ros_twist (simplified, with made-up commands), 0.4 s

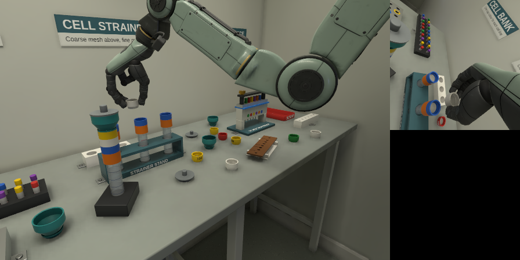R 449 497 205, 30 -7 -95, 24 97 0, 29, tips 19 31 148, 31 79 150, 8 79 149, -14 52 68. Base. Camera -181 452 320, 92 -20 -33, -22 -98 -3

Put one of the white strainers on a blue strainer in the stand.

twist: {linear: {x: -0.106, y: 0.126, z: -0.045}, angular: {x: 0.01, y: 0.00, z: -0.14}}
gripper: {position: 0.014}
thumb: {thumb_x: 0.000, thumb_y: 0.000, thumb_z: 0.000}
index: {index_x: 0.000, index_y: 0.000, index_z: 0.000}
middle: {middle_x: 0.000, middle_y: 0.000, middle_z: 0.000}
ring: {ring_x: 0.000, ring_y: 0.000, ring_z: 0.000}
cmd_vel: {linear: {x: 0.000, y: 0.000}, angular: {z: 0.000}}
